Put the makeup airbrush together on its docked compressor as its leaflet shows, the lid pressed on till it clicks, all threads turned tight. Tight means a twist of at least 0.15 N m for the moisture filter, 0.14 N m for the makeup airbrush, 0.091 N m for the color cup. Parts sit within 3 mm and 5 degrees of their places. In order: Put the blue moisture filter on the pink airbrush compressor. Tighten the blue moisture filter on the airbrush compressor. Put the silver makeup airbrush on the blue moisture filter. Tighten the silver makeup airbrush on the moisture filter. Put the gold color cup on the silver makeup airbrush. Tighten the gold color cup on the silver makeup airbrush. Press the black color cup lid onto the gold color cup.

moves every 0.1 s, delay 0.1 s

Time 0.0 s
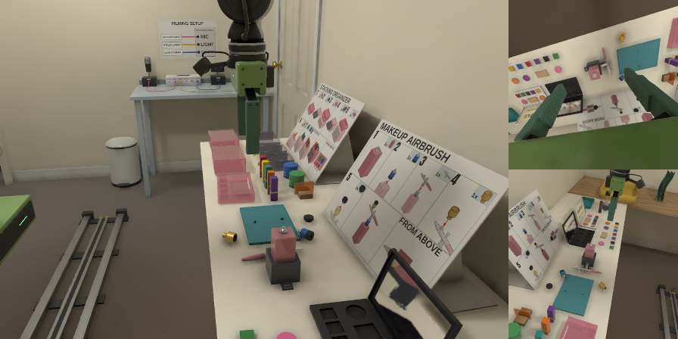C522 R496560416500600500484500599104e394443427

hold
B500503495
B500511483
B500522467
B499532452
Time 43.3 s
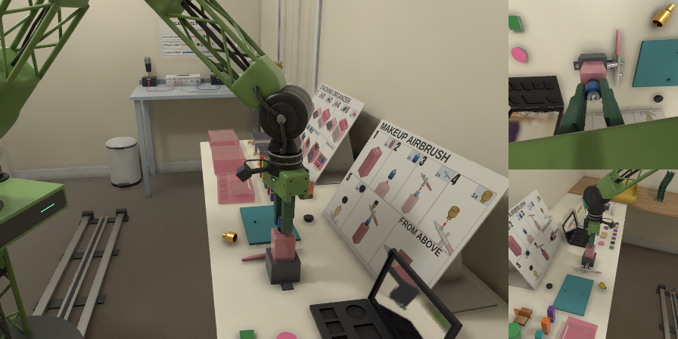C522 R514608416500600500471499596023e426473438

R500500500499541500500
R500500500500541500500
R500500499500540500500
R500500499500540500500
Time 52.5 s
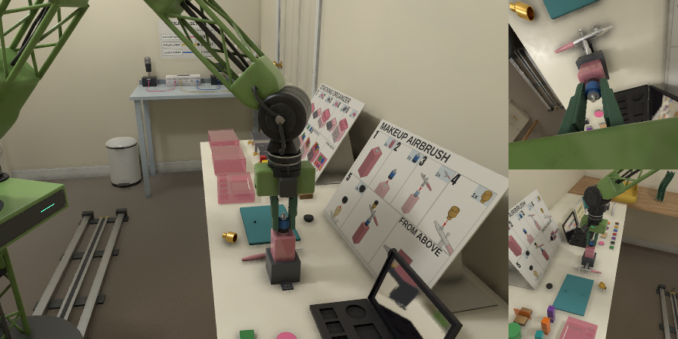C522 R514608416501600500600499504023e426473438

R500500500500540500500
R499500500500541500500
R500500500500541501500
R499500500500541501500
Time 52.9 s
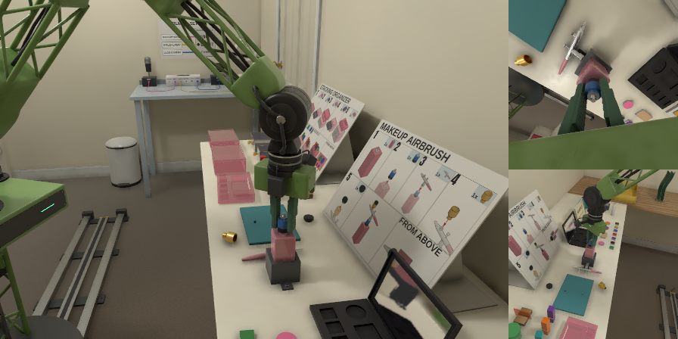C522 R514609416501600500584499447023e426473438

R499500500500541500500
R499500500500541500500
R500500500501541500500
R500500500500539500500
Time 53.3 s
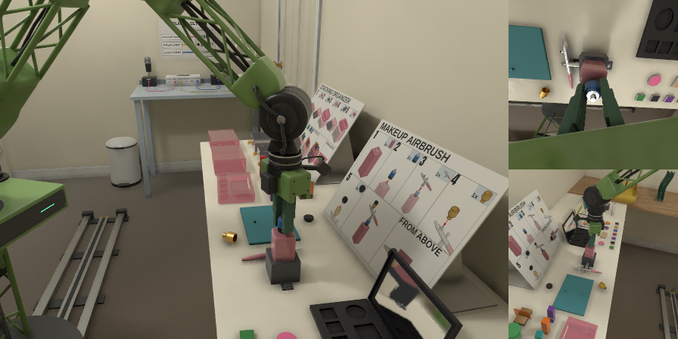C522 R514609416500600500540500408023e426473438

R500500500500535500500
R500500500500526500500
R500500500500513500500
R500500500500504500500
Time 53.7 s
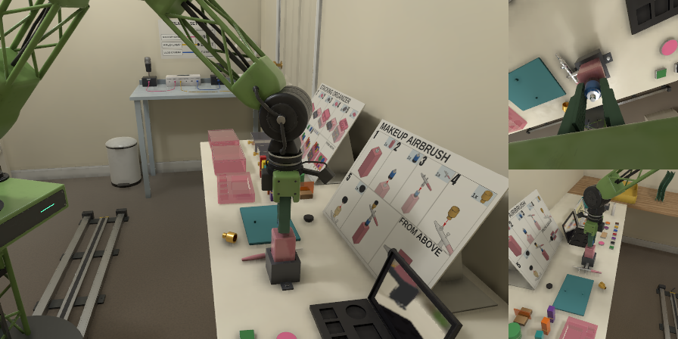C522 R514609416500600500498500400024e427473438

hold
hold
R500500500500501500511
hold
hold
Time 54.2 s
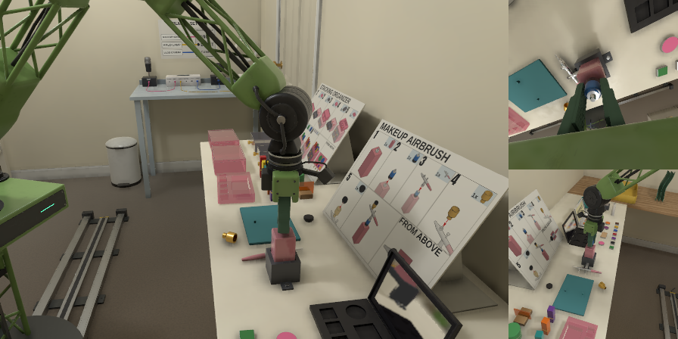C522 R514609416500600500496500400028e427473438

hold
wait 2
R500496500499498500500
R500491500498494499500
R500483500496486498500
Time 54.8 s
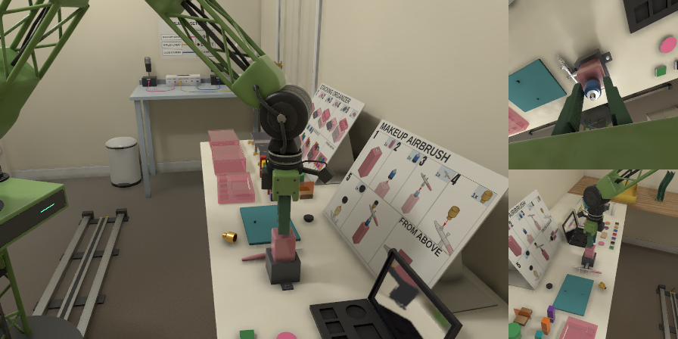C522 R514607416500600499498499400034e426473438

R500477501493477498500
R499475508490468499500
R498479515488461500496
R497492521488458502500
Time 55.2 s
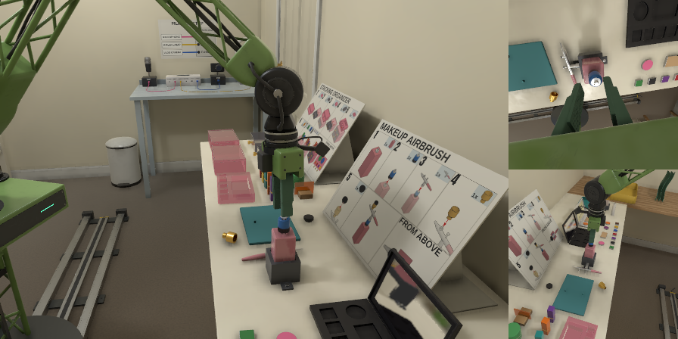C522 R514598418505599489536488407034e421467443

R495507524489457505495
R496522524489457508500
R496531520489457510500
R497538515490458512500
